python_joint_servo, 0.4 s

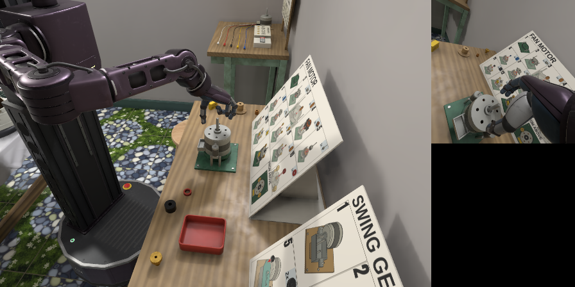R joints 92 23 -92 93 76 -54 25, 539 58 151, 0 0 -100, 65 76 0, 62, tips 13 1 105, 20 74 105, 5 78 105, -8 34 55, -18 32 50. Torso joints 637. Base. Camera 825 -517 578, -35 69 -63, 89 45 0
arm.servo_j([1.597, 0.402, -1.603, 1.616, 1.327, -0.951, 0.440])
arm.gripper.move(0.062)
arm.move_thumb(0.013, 0.001, 0.105)
arm.move_index(0.020, 0.074, 0.105)
arm.move_middle(0.005, 0.078, 0.105)
arm.move_ring(-0.008, 0.034, 0.055)
arm.move_little(-0.018, 0.032, 0.050)
torso.move(0.637)
base.move(0.000, 0.000, 0.000)

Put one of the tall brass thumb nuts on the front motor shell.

arm.servo_j([1.662, 0.536, -1.579, 1.672, 1.402, -0.999, 0.416])
arm.gripper.move(0.041)
arm.move_thumb(0.013, 0.012, 0.105)
arm.move_index(0.020, 0.065, 0.106)
arm.move_middle(0.005, 0.065, 0.106)
arm.move_ring(-0.008, 0.034, 0.054)
